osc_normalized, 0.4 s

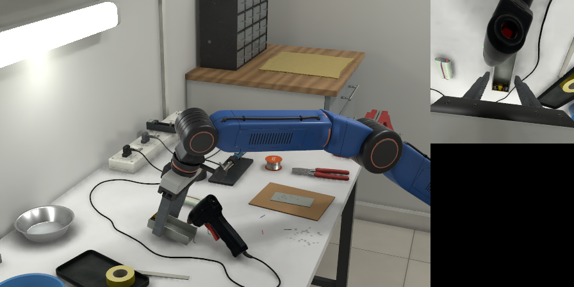R 377 925 35, 24 22 -95, -69 73 0, 72. Camera -877 1313 790, 85 -36 -38, -39 -92 0

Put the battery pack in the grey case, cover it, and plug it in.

[-0.002, 0.000, -0.005, 0.000, 0.000, 0.000, -0.06]
